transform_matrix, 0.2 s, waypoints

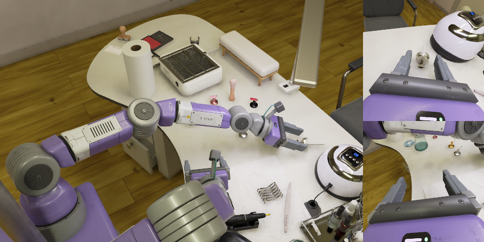R 453 18 98, 38 80 -47, 91 -42 0, 91. L 791 -31 39, 75 -51 -42, -56 -83 0, 56. Camera 121 -494 939, 32 61 -73, 86 -51 -5
right matrix: 0.199 0.905 0.375 0.453 0.424 -0.424 0.800 0.018 0.884 0.000 -0.468 0.098; gripper: 0.091
left matrix: 0.346 -0.563 0.750 0.791 -0.236 -0.826 -0.511 -0.031 0.908 0.000 -0.419 0.039; gripper: 0.056

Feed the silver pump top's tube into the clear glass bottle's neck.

right matrix: 0.198 0.906 0.375 0.453 0.424 -0.424 0.800 0.018 0.884 0.000 -0.468 0.098
left matrix: 0.344 -0.570 0.746 0.798 -0.239 -0.822 -0.518 -0.034 0.908 0.000 -0.419 0.025
